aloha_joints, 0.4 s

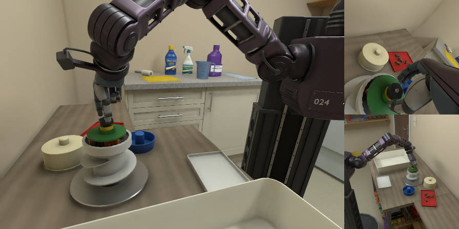R joints -26 134 -24 81 115 -75 127, 315 -588 989, 0 0 -100, -77 -64 0, 41, tips 12 12 104, 20 66 105, 5 66 105, -9 34 53, -18 34 48. Torso joints 607. Base. Camera 680 -365 1139, -93 -16 -34, -18 98 4
[-0.453, 2.343, -0.421, 1.415, 2.007, -1.309, 2.216, 0.51, 0.012, 0.012, 0.104, 0.020, 0.066, 0.105, 0.005, 0.066, 0.105, -0.009, 0.034, 0.053, -0.018, 0.034, 0.048, 0.607, 0.000, 0.000, 0.000]

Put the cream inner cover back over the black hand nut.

[-0.403, 2.375, -0.504, 1.343, 2.039, -1.278, 2.025, 0.50, 0.012, 0.012, 0.104, 0.019, 0.066, 0.105, 0.005, 0.066, 0.105, -0.009, 0.034, 0.055, -0.018, 0.034, 0.049, 0.607, 0.000, 0.000, 0.000]
